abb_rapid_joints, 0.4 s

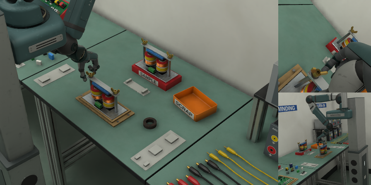R joints -14 80 139 -76 0, 309 78 134, 0 0 -100, 97 24 0, 25, tips 15 19 124, 16 76 125, 7 44 74. Torso joints 935. Base. Camera -420 -1095 1136, 50 60 -62, 76 -65 -1
MoveAbsJ [-13.9,79.7,139.3,-75.9,0.3], vmax, fine, tool0;
g_MoveTo 25.2;
Set_thumb [14.8,19.4,124.1];
Set_index [16.1,75.5,125.3];
Set_middle [6.6,43.9,74.0];
Set_torso [934.6];
Set_base [0.0,0.0,0.0];

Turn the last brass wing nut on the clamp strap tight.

MoveAbsJ [-13.9,82.6,141.0,-80.2,0.1], vmax, fine, tool0;
Set_thumb [14.9,19.4,124.8];
Set_index [15.4,75.6,125.2];
Set_middle [6.6,43.8,73.8];
Set_base [0.1,0.0,0.0];
